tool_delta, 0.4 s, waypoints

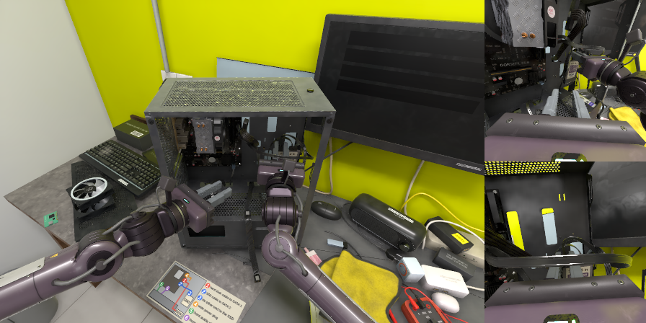R 106 371 541, 12 -16 98, 99 2 -12, 13. L -50 420 425, 68 14 72, 72 0 -69, 26. Base. Head 0 38. Camera 679, 0 61 79, 100 0 0

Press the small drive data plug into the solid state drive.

R500501504500500500487 L500500500
